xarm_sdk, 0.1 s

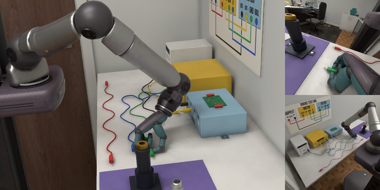R 424 -231 -5, 1 -42 -91, -100 -2 0, 2, tips 18 34 105, 19 58 107, 6 43 72, -10 40 64, -21 39 58. Base. Camera 343 -1234 608, 6 92 -38, 99 -10 -7
arm.set_servo_cartesian([423.5, -230.5, -4.8, -179.9, -24.6, -88.9])
arm.set_gripper_position(16)
arm.move_thumb(18.0, 33.7, 105.0)
arm.move_index(18.5, 57.7, 106.6)
arm.move_middle(6.5, 43.4, 71.6)
arm.move_ring(-10.2, 40.3, 63.7)
arm.move_little(-21.5, 39.4, 57.6)
base.move(0.0, 0.0, 0.0)

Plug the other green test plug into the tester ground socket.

arm.set_servo_cartesian([423.6, -231.3, -1.9, -179.8, -25.3, -87.7])
arm.set_gripper_position(0)
arm.move_thumb(18.0, 38.1, 104.0)
arm.move_index(19.1, 53.2, 105.6)
arm.move_middle(6.5, 43.4, 68.7)
arm.move_ring(-10.2, 40.3, 60.8)
arm.move_little(-20.8, 39.3, 56.3)
base.move(0.1, 0.0, 0.0)
